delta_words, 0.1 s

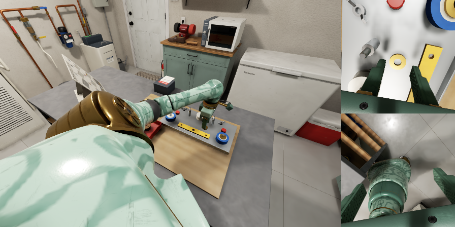R 368 411 -94, 0 100 0, 44 0 -90, 110. L 184 522 494, 1 100 -1, -52 0 -86, 41. Base. Head 64 42. Camera 574, 0 68 74, 100 0 0

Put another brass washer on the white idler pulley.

R right 0 L right 1 down 10 tipaway 0
